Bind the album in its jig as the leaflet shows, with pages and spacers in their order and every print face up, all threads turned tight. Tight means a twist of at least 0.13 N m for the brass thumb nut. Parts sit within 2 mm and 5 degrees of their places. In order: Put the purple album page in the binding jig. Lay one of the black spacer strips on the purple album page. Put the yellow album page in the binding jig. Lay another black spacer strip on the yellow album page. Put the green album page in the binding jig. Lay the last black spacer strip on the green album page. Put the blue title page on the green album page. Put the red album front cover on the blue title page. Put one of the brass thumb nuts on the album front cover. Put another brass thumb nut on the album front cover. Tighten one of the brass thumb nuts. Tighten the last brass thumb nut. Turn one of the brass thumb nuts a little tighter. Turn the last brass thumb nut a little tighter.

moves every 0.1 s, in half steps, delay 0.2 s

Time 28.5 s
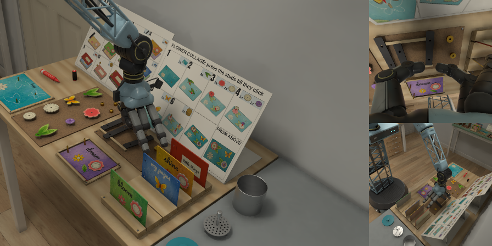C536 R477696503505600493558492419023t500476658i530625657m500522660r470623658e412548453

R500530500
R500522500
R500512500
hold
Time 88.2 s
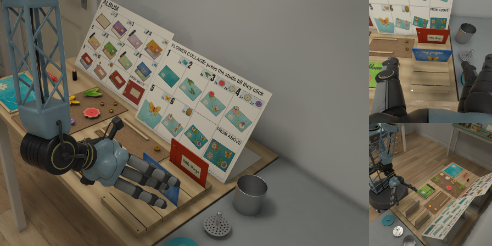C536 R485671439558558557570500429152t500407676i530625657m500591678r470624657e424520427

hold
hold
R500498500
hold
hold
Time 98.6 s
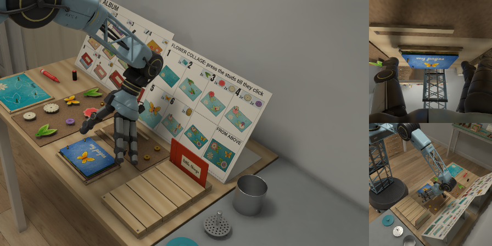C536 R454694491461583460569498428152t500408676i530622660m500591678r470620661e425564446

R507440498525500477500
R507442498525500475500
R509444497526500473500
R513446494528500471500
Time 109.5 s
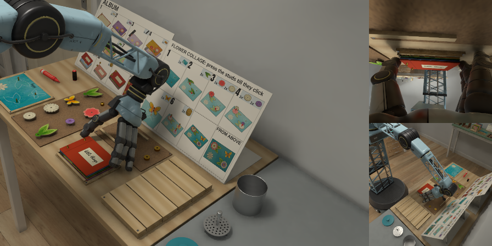C536 R454701490452575455569501428147t500413676i530608670m500584679r470595676e426586447

Ri500505496r500509496
Ri500510492m500502500r500518490
Ri500512491r500520488
Ri500511491r500518488
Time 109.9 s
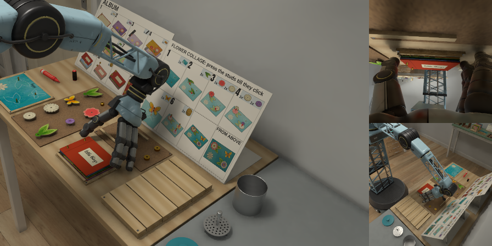C536 R454701490452575455569501428152t500409676i530612667m500588679r470604672e426586447

Rt500499500i500508494r500512491
Rr500508494
Rr500504496
R500498500t500502500i500501499r500503498
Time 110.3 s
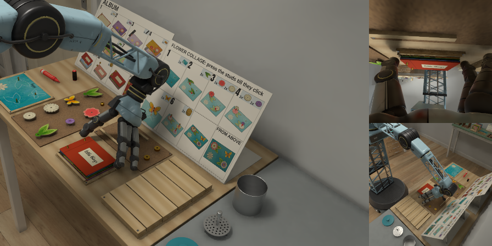C536 R454701490452575455569501428152t500408676i530624658m500589679r470622659e426586447

R500484500t500505500m500496500
R500466500t500508500m500492500
R500452500t500510499m500490499
R501450498500498500500t500510499m500490499
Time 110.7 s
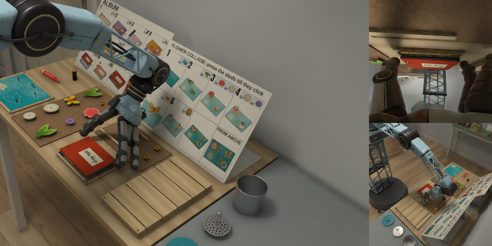C536 R454698490452575455569501428148t500413676i530625657m500584679r470625657e426583447

R502446501503484499500t500509499m500490499
R503442503506466496500t500507500m500490500
R503432505509446490500t500506500m500490500
R504424506512432489500t500506500m500489500e454380518
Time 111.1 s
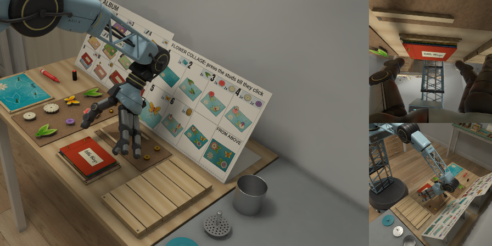C536 R455688490458577452576502436124t500424676i530625657m500572678r470625657e424570448

R505418504514426490500t500507500m500489500e457366503
R506418502515424492500t500508500m500488500e459364491
R516424503517424493500t500508500m500488500e459370482
R531436508518420496500t500508500m500488500e468388475
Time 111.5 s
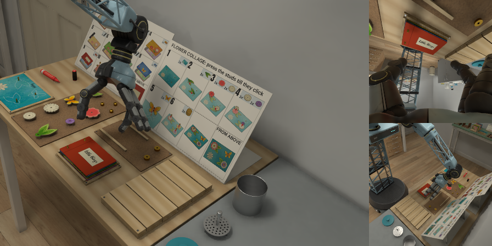C536 R456674491484583446596500473107t500430676i530625657m500560678r470625657e418552450

R553460511520418498500t500509500m500488495
R572490513520416502500t500509500m500488490
R582512514520418504500t500509500m500489486
R587518518518418508500t500509500m500490487
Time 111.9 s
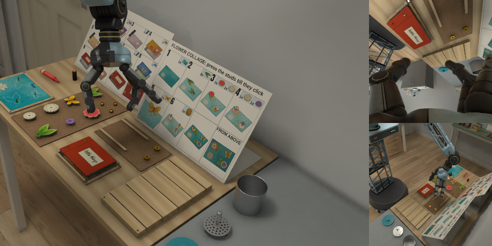C536 R466664493517590460593499536079t500440676i530625657m500543674r470625657e413527443

R587518516518418510500t500509499m500490491e560492440
R588518514517420512500t500510495m500490496e574504428
R582526512516422514500t500511489m500491498
R570538512514426515500t500511485
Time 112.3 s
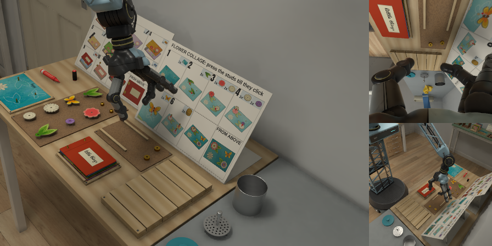C536 R481667497527594480564498577060t500449676i530625657m500532661r470625657e420525436

R556550510511430516500t500511486m500496500
R536562506510432516500t500510491
R519572500507432517500t500508496
R508574496505432516500t500507499
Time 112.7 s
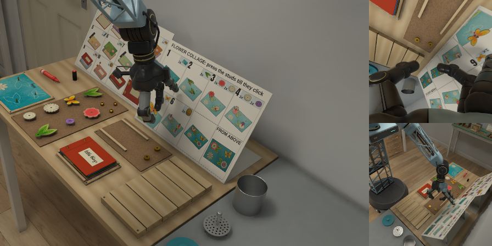C536 R494676500520598502512496599036t500465659i530625657m500524660r470625657e439535419

R505568497503434518500t500506501e561594444
R505562497501436517500t500503501e551600454
R504554499499438516500t500504499i500498502m500496498r500498502e538598468
R503546499498444514500t500501500i500499500m500500499r500500499e524586485
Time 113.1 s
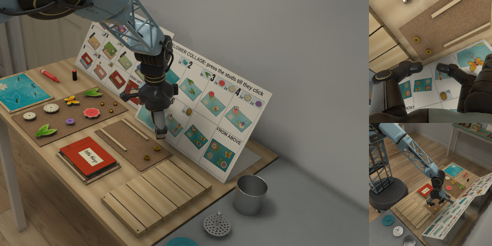C536 R495690500505599509466494594028t500472658i530625657m500523660r470625657e451554409

R502532501497456509500t500501499m500499499r500499500e513566494
R500522500498470506500t500501500i500501499m500502501r500500499e506544502
R500510500499486504500t500501500r500505496
Rr500505496
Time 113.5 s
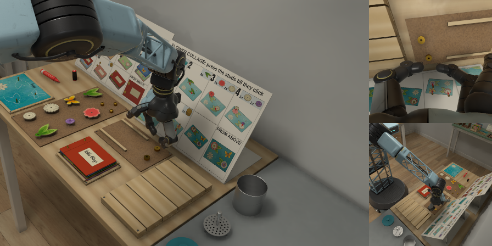C536 R495697500495600507438492578026t500473658i530624657m500522659r470620661e454568407

R500500500500500500500
hold
hold
hold
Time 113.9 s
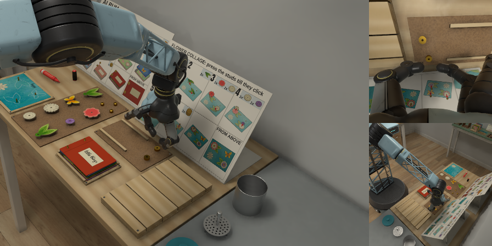C536 R495698500495600506437492577026t500474658i530625657m500523660r470624657e454569408

hold
R500520500
R501540498
R501550498
R503538499
R500526500
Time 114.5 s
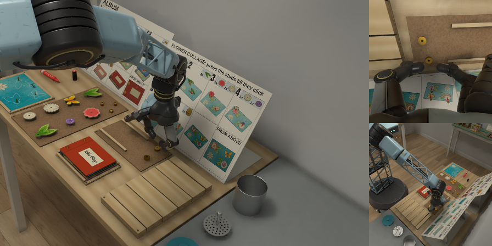C536 R495703500494600506437492577026t500474658i530625657m500523660r470625657e454573409

R500518500
R500510500
hold
hold
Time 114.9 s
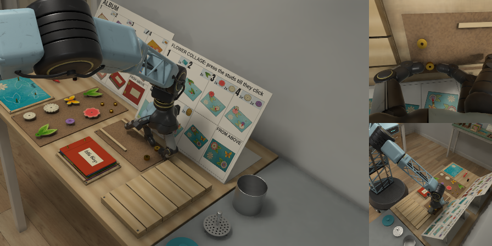C536 R496708500495600506437492577026t500474657i530625657m500523660r470625657e453576410

Rt500503501m500497500
Rt500504501m500495500
Rt500504501
Rt500504500m500495500
Rt500503500m500495500
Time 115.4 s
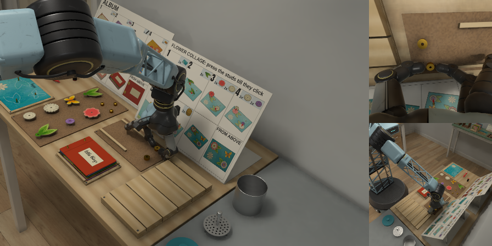C536 R496708500495600506437492577022t500476658i530625657m500521660r470625657e453576410

Rt500503500m500495500
Rt500499500i500499501m500498499
Rt500500499i500494505m500498498r500497503
Ri500493506r500495504
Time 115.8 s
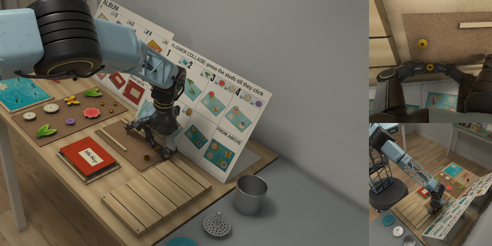C536 R496708500495600506437492577015t500479658i530625657m500517661r470625657e453576410

Rt500502500i500493506m500497499r500494505
Ri500492506r500495504
Rr500494505
hold
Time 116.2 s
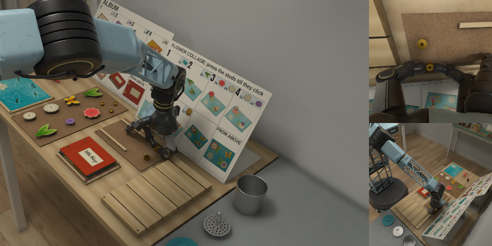C536 R496708500495600506437492577015t500478657i530619662m500517660r470620661e453576410

R500498500i500496502r500496503
R500486500r500499500
R500472500
R500454500t500502499m500496498r500498501
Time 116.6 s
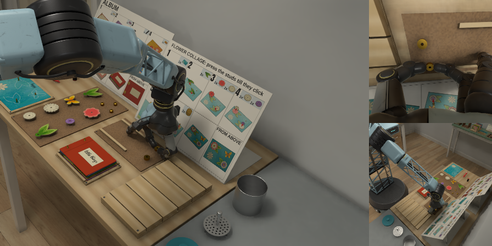C536 R496708500495600506437492577015t500479658i530611667m500517660r470614666e453575410

R494448498500498500500r500497502
R470452494500484500500e504452480
R442462489500466500500e506452475
R415478484500444500500e506456477
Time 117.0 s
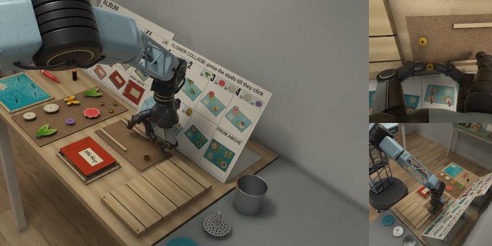C536 R495699500495600506436492576014t500479658i530610667m500516660r470612667e454567407

R401492482497428501500e503468484
R392502481497420501500
R392504481499418502500
R392502481499418502500
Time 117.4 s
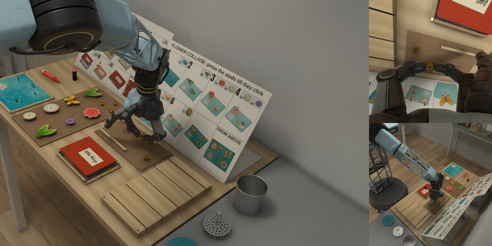C536 R477695496493600503410493544014t500479658i530610667m500516660r470611667e454559403

R392500481499418502500e499486497
R392500481499420502500e499488497
R393502479499420502500e497490503
R397500481499420502500e492488510
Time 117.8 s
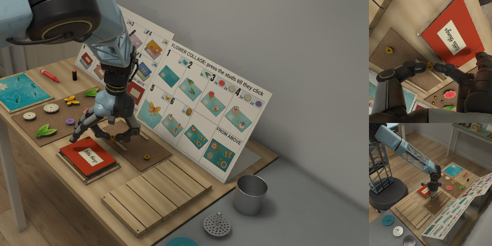C536 R456696493493600499401493487014t500479658i530610667m500516660r470611667e454555402

R403502483497418501500e491492516
R418502486497418501500e494498513
R436500489499420502500e496504511
R458500493499430502500e497504509
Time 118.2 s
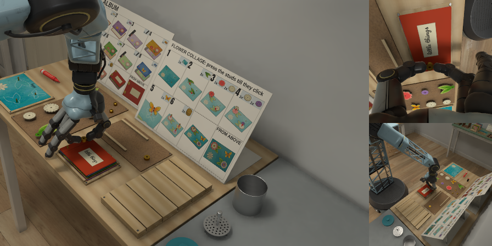C536 R437696489494600496419493441014t500479658i530610667m500516660r470611667e453552404

R475500494500440500500e497504508
R486500498500456500500e501508503
R492500499499472502500e502508501
R494500498499486502500
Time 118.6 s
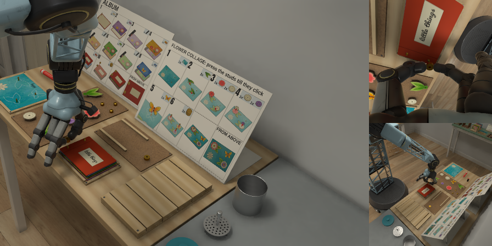C536 R427696487498600493463493407014t500479658i530610667m500516660r470611667e452553406

hold
hold
hold
hold
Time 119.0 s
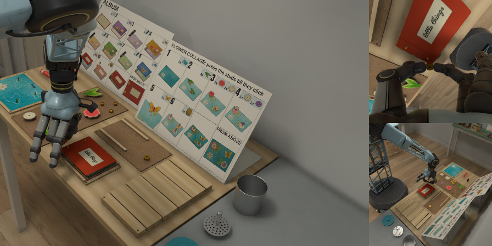C536 R426696487497600493472492404014t500479658i530610667m500516660r470611667e452553406

hold
R500500500
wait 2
R506512502503500497500
R511522504508500496500m500497499
R509524503
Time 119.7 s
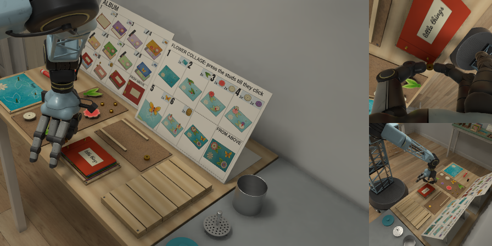C536 R426696487497600493472492404014t500479658i530610667m500516660r470611667e452553406

R504516499503500499500
R500512500
R499510502
R500506500
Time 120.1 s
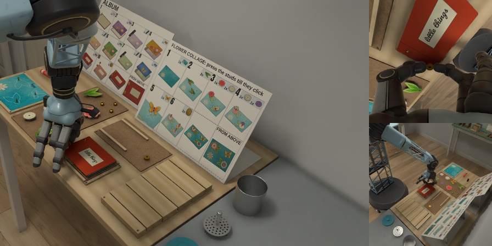C536 R428700488499600496471496404015t500479658i530610667m500517660r470611667e452555406

R500502500
hold
hold
hold
R500500500500524500500t500503499i500499501m500496499r500498501e501500498
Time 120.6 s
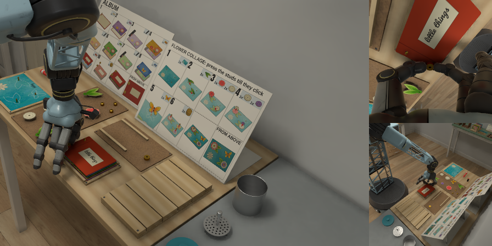C536 R428702488499600496471496404014t500479658i530610667m500517660r470611667e452556407

R500500500500550500500i500497503m500495498r500496503
R498502499497576501500i500496503r500494503e470456539
R497502501497590501500i500494504r500495503e441418571
R497498503497600501500e443426563
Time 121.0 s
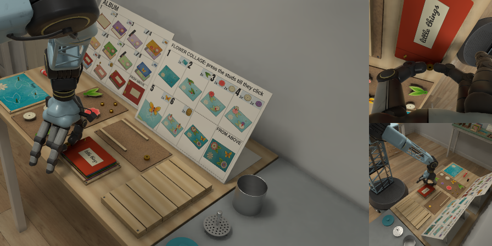C536 R428702487497600496444495417013t500479658i530608669m500516660r470608670e450553409

R499498502499602502500i500496502r500498501
R502500501501602504500
R500500500501602504500
R497500501499602504500
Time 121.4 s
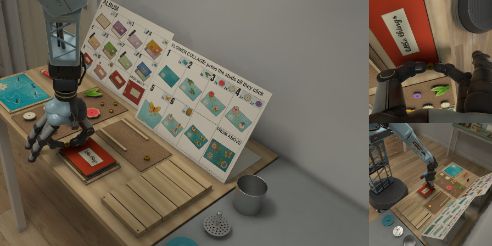C536 R428702488494600498404493474013t500480658i530603672m500516660r470604672e442541418

R497500501499600502500
R498500499501598503500
R498500499502598501500
R497500501500600500500
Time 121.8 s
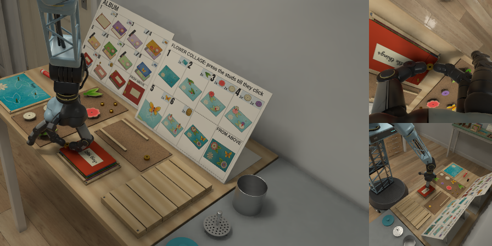C536 R428701488492600503407492536013t500480658i530603672m500516660r470603672e438537421

R497500501498600499500
R497500501500604500500
R497500501500608500500
R497500501501614498500
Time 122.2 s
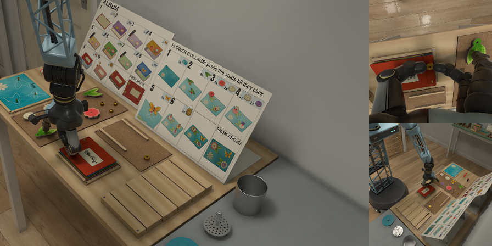C536 R428702488496600508461491592013t500479658i530603672m500516660r470603672e425528432

R497500501499618497500
R497500501498622499500
R497500501498620499500
R497500501501588498500
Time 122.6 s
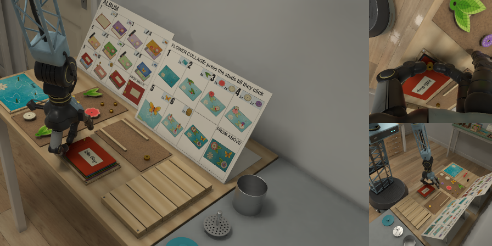C536 R429701488503600508542491590013t500479658i530603672m500516660r470603672e409524444

R497500503499542497500
hold
hold
hold
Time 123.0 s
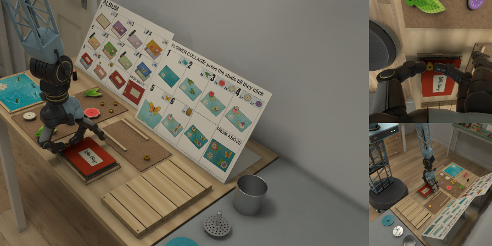C536 R429701488507600506574491566013t500479658i530603672m500516660r470603672e401524450

Rt500502499m500498499
R497502501t500501500m500499500
Rt500499500m500501500
hold
Rt500498500m500501500
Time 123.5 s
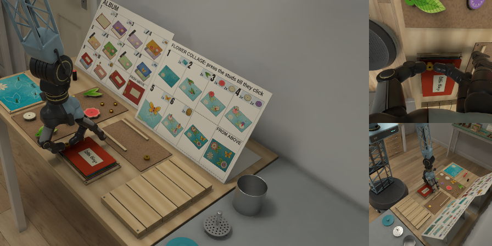C536 R429701488507600506574491567014t500479658i530603672m500516660r470603672e400524450

Rm500501500
Rt500496500m500504500
Rt500494500i500509495m500507500r500509495
Rt500496500i500514491m500506500r500513492
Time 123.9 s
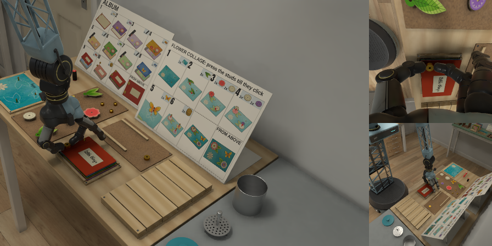C536 R428702489507600506574491567018t500477658i530603672m500518660r470603672e400524450

Rt500499500i500516489r500514490
Ri500513490r500513490
Ri500509493r500509493
R500496500i500506495
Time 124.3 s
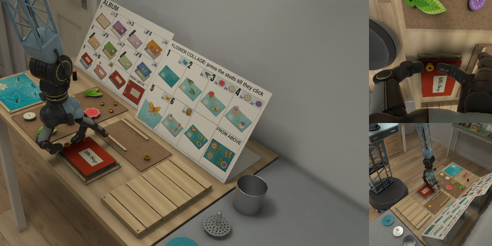C536 R428702489507600506573491567027t500474658i530618662m500524661r470618662e400524450

R500486500r500503498
R500474500
R500464500r500501499
R509464499500498500500
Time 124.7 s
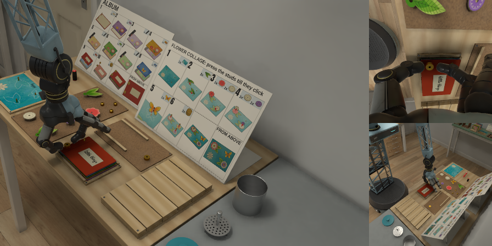C536 R428699489507600506573491567027t500474658i530624657m500524661r470625657e400522449

R539472498500488500500
R572486499499476502500r500503497
R601496500499462502500
R614504500499454502500
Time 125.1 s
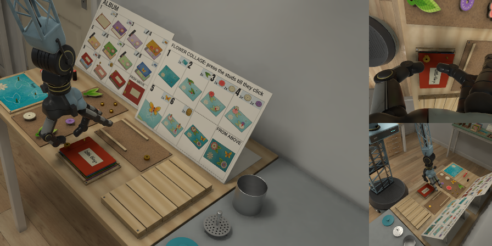C536 R433694488507600506570491571027t500474658i530624657m500524661r470622660e401518446

R618510499500450500500
R618510499502450501500
R618510499502450501500
R616508498502450501500
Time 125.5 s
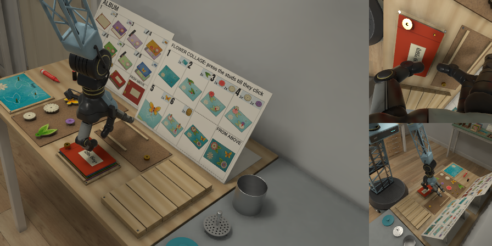C536 R458695489504600507539492592027t500474658i530624657m500524661r470623659e424527432

R609508500500450500500
R597508500500452500500
R575506502500456500500
R553504499502464501500
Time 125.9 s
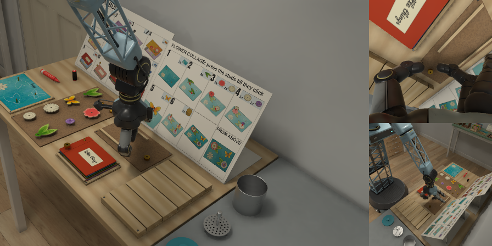C536 R478696489501600507509493599027t500474658i530624657m500524661r470623659e437536422

R532502500503474499500
R516502501501484498500
R506502502
R502500501500498500500
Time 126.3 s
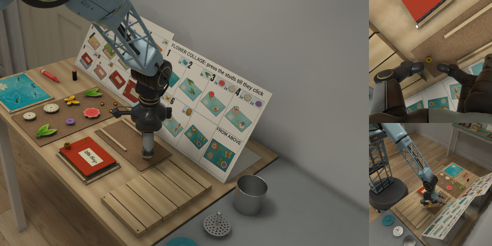C536 R488697488499600508484492598027t500474658i530624657m500524661r470623659e445545415

hold
hold
hold
hold
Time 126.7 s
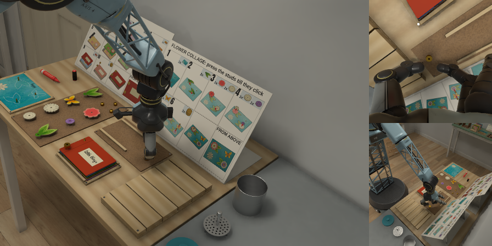C536 R489697488499600508484492598027t500474658i530624657m500524661r470623659e446546414

hold
R500522500
R500542500
R498550499
R500536500
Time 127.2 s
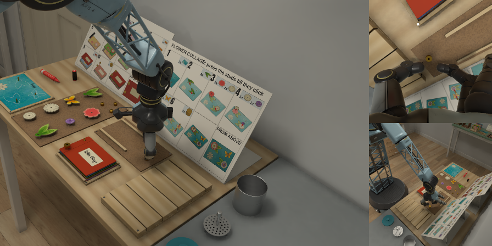C536 R488700488499600507484492598027t500474658i530624657m500524661r470623659e446549415

R500524500e507522498
R500520500
hold
R500504500
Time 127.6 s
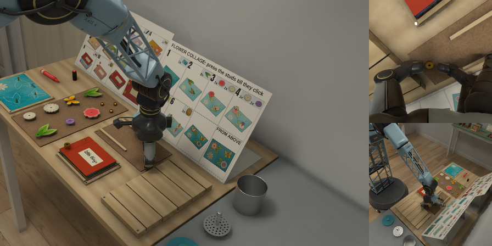C536 R488707488499600507484492598027t500474658i530624657m500524661r470623659e447554416

hold
hold
Rt500501501m500498500r500502498
Rt500504501m500494500
